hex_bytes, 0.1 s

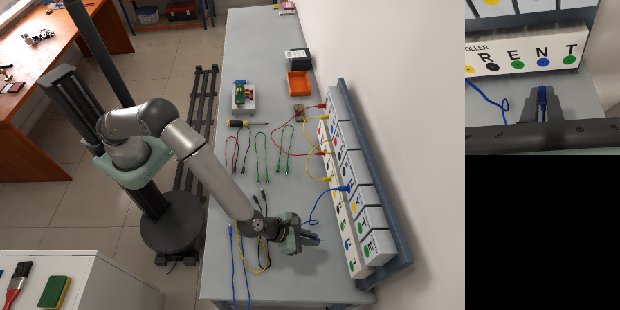R 165 776 267, 81 58 -2, -3 1 -100, 11. Base. Camera 1710, -8 79 61, 99 10 0

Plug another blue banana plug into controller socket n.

82080B8E8800800800FFF800800800
